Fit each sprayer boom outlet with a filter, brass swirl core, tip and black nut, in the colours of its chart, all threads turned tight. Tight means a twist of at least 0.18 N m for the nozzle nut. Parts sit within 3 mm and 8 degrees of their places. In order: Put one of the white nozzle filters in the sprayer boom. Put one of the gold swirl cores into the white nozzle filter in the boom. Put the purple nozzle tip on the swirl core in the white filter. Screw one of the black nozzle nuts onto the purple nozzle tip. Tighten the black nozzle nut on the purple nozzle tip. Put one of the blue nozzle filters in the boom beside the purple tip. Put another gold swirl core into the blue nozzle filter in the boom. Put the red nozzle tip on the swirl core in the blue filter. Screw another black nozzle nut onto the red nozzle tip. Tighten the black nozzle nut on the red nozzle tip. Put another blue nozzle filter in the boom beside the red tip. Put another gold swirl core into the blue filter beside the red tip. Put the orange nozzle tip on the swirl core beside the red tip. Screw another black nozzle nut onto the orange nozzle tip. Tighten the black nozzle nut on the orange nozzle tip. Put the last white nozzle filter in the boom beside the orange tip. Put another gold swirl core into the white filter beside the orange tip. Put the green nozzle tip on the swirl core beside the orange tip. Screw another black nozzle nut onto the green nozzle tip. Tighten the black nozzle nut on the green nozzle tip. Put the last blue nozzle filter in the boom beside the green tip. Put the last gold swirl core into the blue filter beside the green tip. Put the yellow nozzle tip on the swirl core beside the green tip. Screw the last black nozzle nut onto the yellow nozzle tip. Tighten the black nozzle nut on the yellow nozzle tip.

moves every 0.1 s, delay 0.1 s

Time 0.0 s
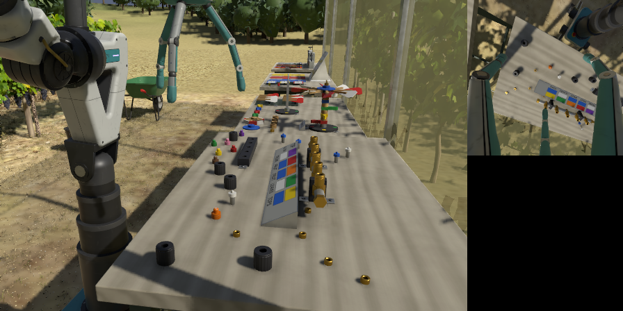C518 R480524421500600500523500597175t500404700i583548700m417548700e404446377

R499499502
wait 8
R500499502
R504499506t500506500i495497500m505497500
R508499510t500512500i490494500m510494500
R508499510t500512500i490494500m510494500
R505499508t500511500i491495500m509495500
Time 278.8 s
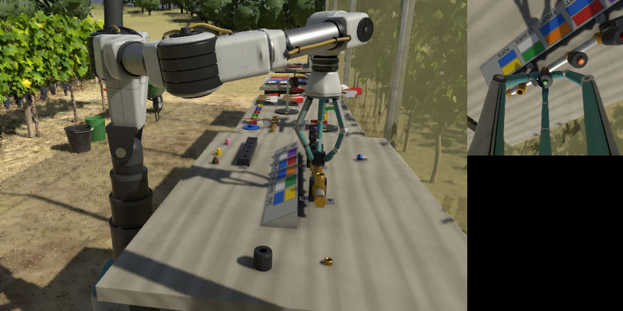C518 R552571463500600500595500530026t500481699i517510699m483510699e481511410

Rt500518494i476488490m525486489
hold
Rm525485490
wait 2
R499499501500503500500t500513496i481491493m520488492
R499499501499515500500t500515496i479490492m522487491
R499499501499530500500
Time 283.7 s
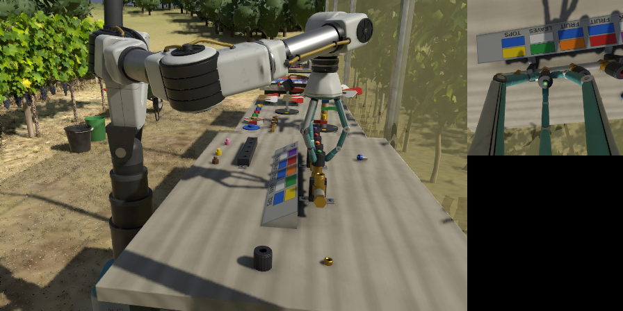C518 R551571463500600500573500568025t500482698i516510699m483511699e482518410

hold
R499499500500499500500t500514496i479490492m521487492
R500500500500498500500t500503499i495498499m505497499
R500500500499494500500t500499500i501500500m500501500
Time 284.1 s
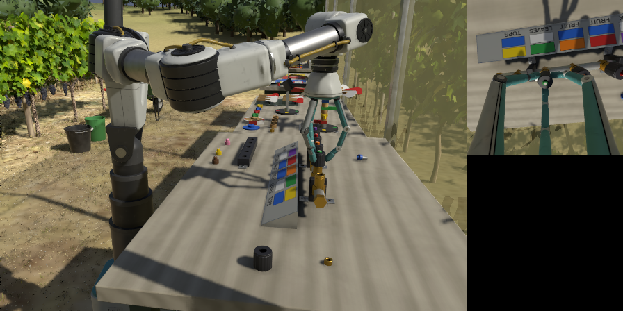C518 R551571463500600500573500569025t500482698i516510699m483510699e482518410

R500500501499487500500t500499500i501500500m499501500
R500500501500470500500t500498500i501500500m498501500
R500499501500453500500t500498500i501500500m498501500
R500498501500440500500t500495500i504502500m496502500
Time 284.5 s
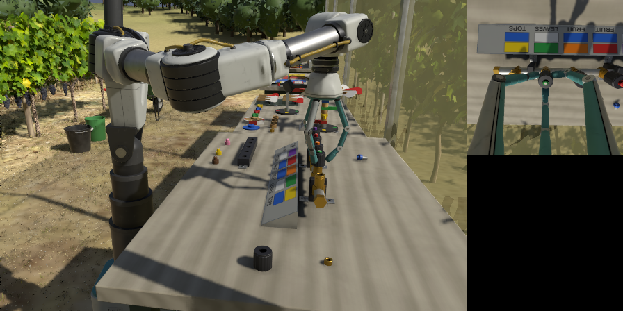C518 R552572463500600500562500578030t500480699i519511699m481512699e482518410

R499498501500434500500t500495500i505502500
R499498502500432500500
R499498502500432500500i501501500
R499498502500431500500t500499501m499500500
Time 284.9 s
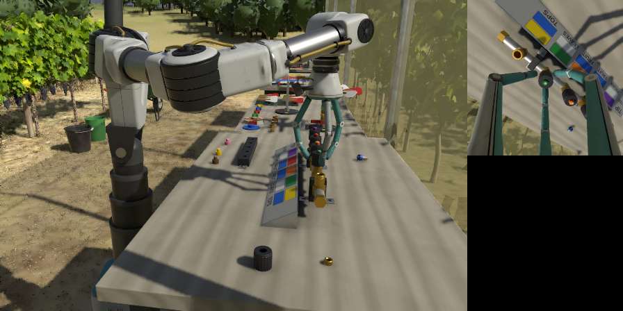C518 R552572463500600500498500600040t500474699i524513699m477513699e482518410

R499499501500431500500
R499499501500431500500e499496499
R499499501500432500500
R499498501500432500500
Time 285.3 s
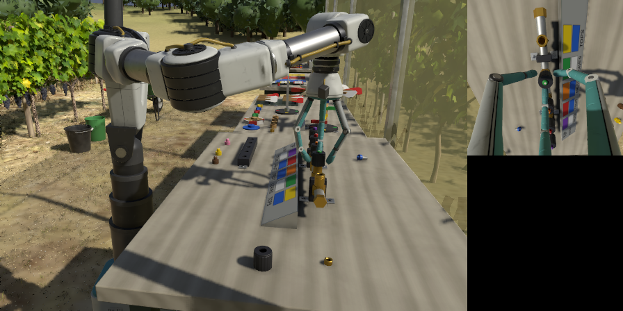C518 R552572463500600500422500563041t500473700i523514699m477513699e483517411

R498499501500431500500
R499499501500431500500
R499499501500431500500
R499498501500432500500
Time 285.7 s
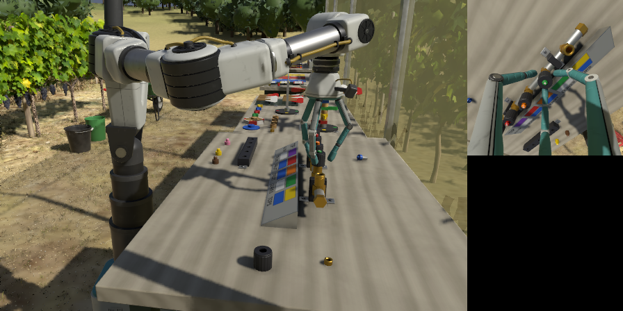C518 R552572463500600500400500491041t500473700i523514699m477513699e483516410

R499498501500432500500
R499498501500431500500
R499499501500431500500
R499499502500431500500e499497499
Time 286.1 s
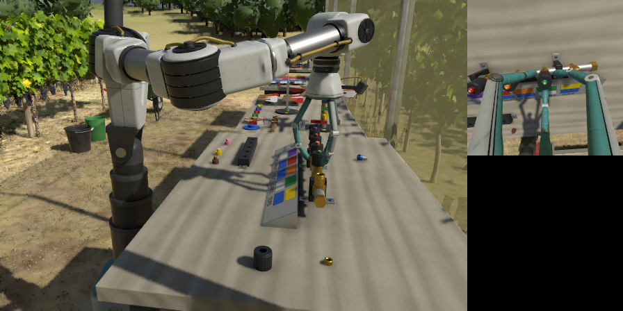C518 R552571463500600500435500424041t500473700i523514699m477513699e483516411

R498499502500431500500
R498498501500431500500
R498498501500432500500
R499499501500432500500
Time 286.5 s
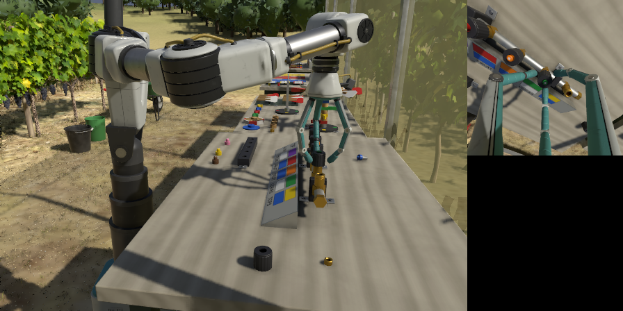C518 R552571463500600499497499400041t500473700i523514699m477513699e482516410

R499499501500432501500
R499499501500431501500
R499499501500431501500
R499499501500431500500
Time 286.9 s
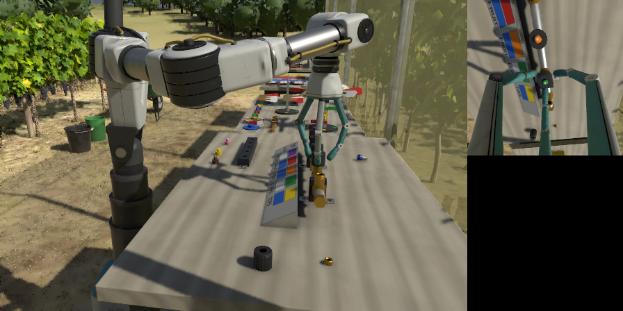C518 R552572463500600499574500433041t500473700i523514699m477513699e483516410

R499498501500431500500
R499498501500431500500e499497499
R499498501500435501500
R499499501500453500500
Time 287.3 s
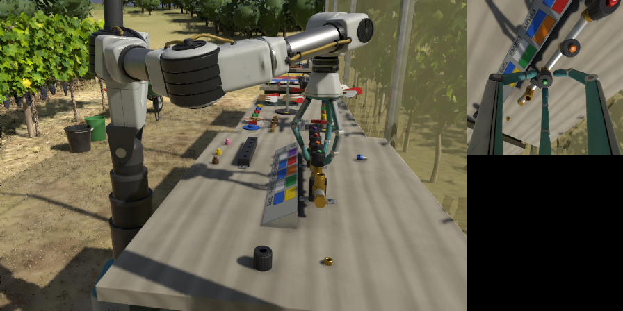C518 R552571463500600499600500504041t500473700i523514699m477513699e482515410

R499499501500474500500
hold
R499498501500497500500
hold
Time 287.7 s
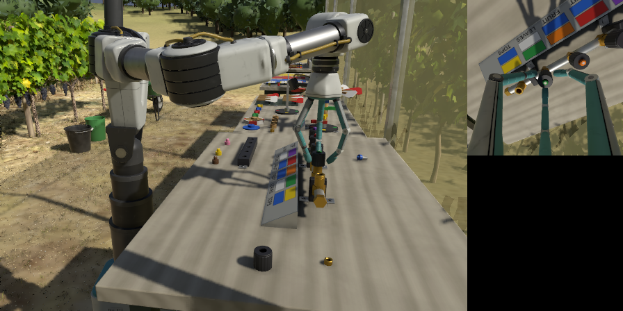C518 R552572463500600499594500535041t500473700i523514699m477513699e482515410

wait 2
R499499501500501500500t500506500i496497500m504498500
hold
R499499501500503500500t500506500m504498500
R499499501500506500500t500506500i496498500m504498500
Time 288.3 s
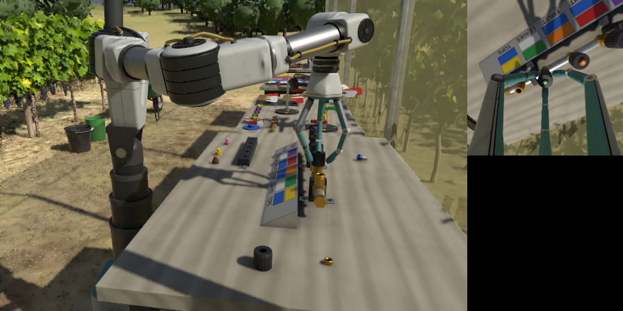C518 R552571463500600500594500535034t500478700i521512699m479512699e482515410

R499498501500514500500t500501499i496498500m504498500
R499499501500525500500t500500499i500500501m504497500
R499499501500542500500t500502499i499500500m500499500
R499499501500556500500t500512497i488494496m510493496
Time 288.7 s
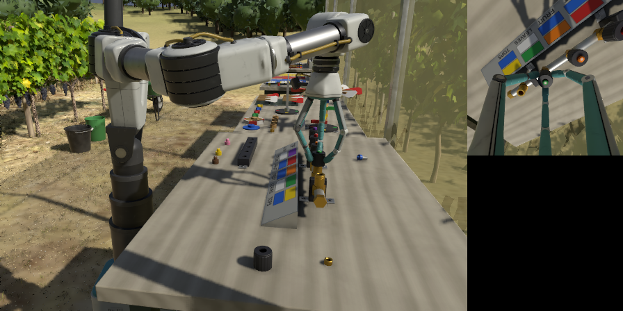C518 R552571463500600500598500522030t500479699i519511700m483511700e482515410

R499499501500566499500t500520494i478488491m519488492
R499498502499570499500t500518495i481489493m518489493
R500498502499571500500t500519494i478487492m520488492e500499500
R500498501500571500500t500522493i476486490m523487490
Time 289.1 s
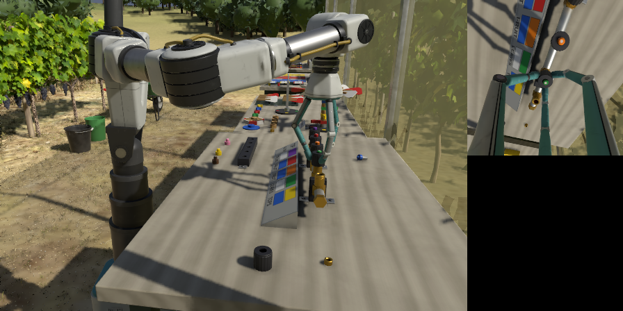C518 R552572463500600500594500466026t500481699i518510699m484509699e482516410

R500498501500572499500t500524491i473484488m526485488
R500498501500572499500t500526491i471482487m530484487
R500498501499572499500
R500498500499572500500i471481487
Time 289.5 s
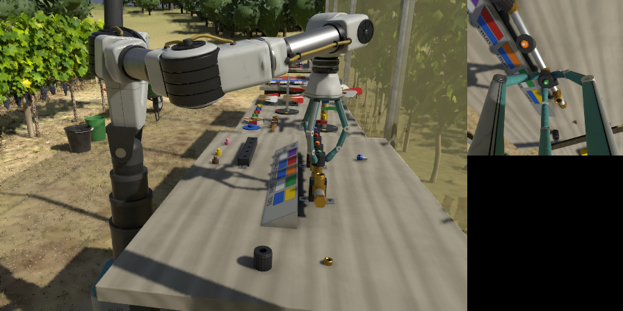C518 R551572463500600500531500405025t500481699i517510699m484509699e482516410

R500498500499572500500
R500498500500572499500
R500498500500572499500e497499498
R500498499500572499500
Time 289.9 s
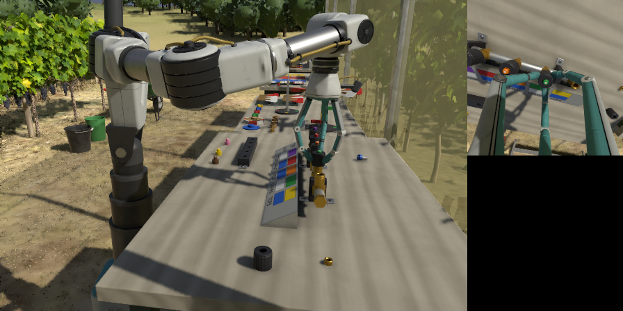C518 R552572463499600500453500412025t500482699i517510699m484509699e483517410

R500498499499572500500
R500498499499572500500
R499498499499572500500
R499498499500572500500
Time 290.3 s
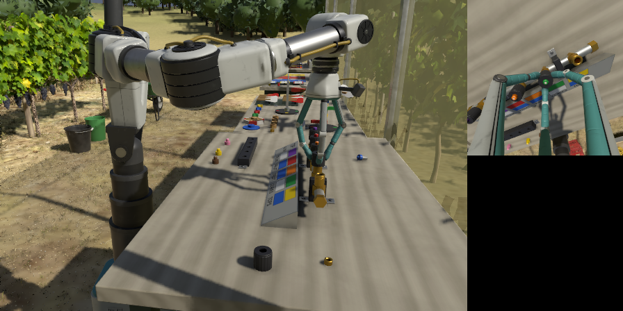C518 R552572463500600500407500463025t500482699i517510699m484509699e482516410

R499498499500572500500
R499498499500572500500i471480486m530484486
R498498500499572500500e499500499
R498498500499572500500
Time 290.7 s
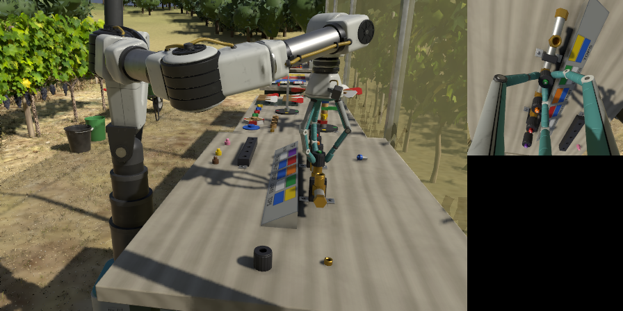C518 R552572463500600500414500550025t500482699i517511699m484510699e482517410

R498498500499572500500
R498498500500572500500
R498498500500572500500
R498498501500572500500
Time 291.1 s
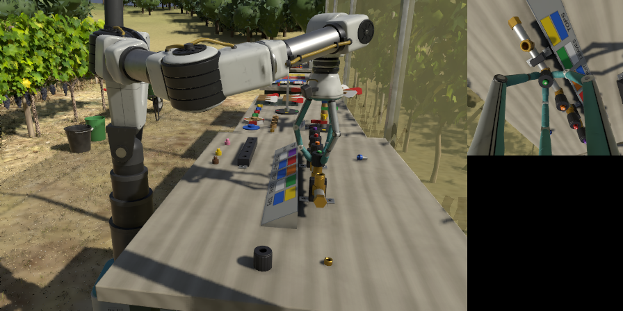C518 R552572463500600500477500597025t500482699i518510699m485510699e482517410

R498498501500571500500
R498498502500568500500e500499500
R498498502500549500500t500517494i479485491m521487491
R499498502500528500500t500517495i479486492m520488492
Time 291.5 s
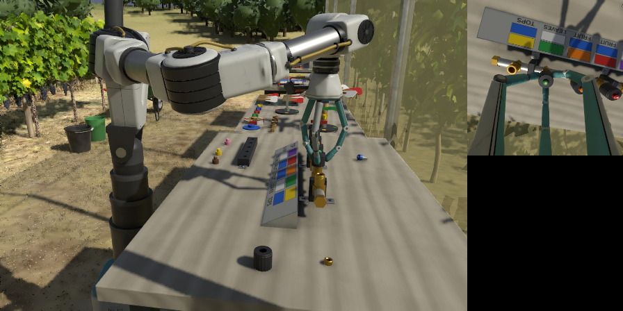C518 R552572463500600500545500589025t500482699i518510699m485510699e482518410

Rt500519494i476484490m523486490
R499498502t500522493i472482488m526484488
Rt500517494i478486491m520488491
Rt500517495m520488492
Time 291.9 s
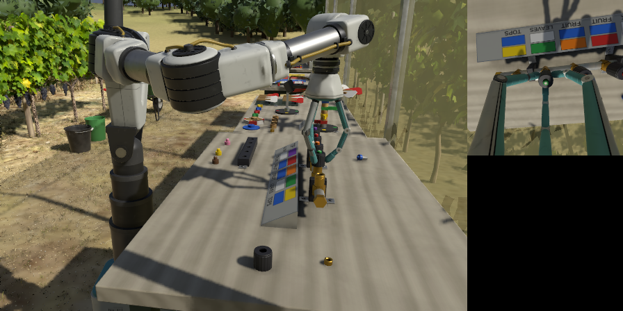C518 R552572463500600500572500569025t500482699i518510699m485510699e483518411

Rt500509497i489493496m510494496
R499498502500499500500t500501500i500500501m501500500
R499498502500496500500t500499500i501500500m499500500
R499498502500492500500t500499500i501501500m499501500
R499498501500480500500t500499500i502501500m499501500
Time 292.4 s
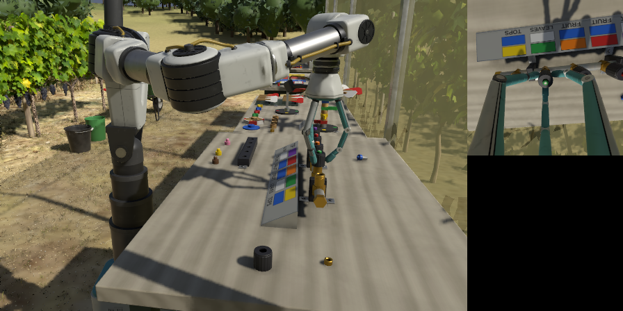C518 R552572463500600500571500570029t500480699i520511700m483510699e483517411

R499498501500462500500t500498500i502501500m499502500
R499499501500446500500t500494500i504502500m495503500
R499499501500436500500i502502500
R499499501500433500500
